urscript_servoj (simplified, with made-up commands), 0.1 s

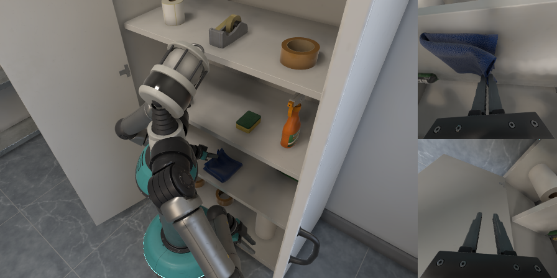R joints 34 46 -102 127 -6 -91 111, 264 -151 88, 55 -16 -82, 26 96 -2, 25. L joints -54 21 4 117 -38 -36 91, 183 357 60, 62 40 -67, -65 74 -16, 4. Torso joints 12. Camera 94 -660 1170, 4 72 -70, 99 -10 -4
right: servoj([0.5974, 0.8087, -1.7733, 2.2192, -0.1111, -1.5841, 1.9399])
right: rq_move(175)
left: servoj([-0.9449, 0.3638, 0.0631, 2.0417, -0.6584, -0.6212, 1.5820])
left: rq_move(243)
set_torso([0.012])

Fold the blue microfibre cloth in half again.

left: servoj([-0.9314, 0.4293, 0.0244, 2.1282, -0.5490, -0.7520, 1.5013])
left: rq_move(255)
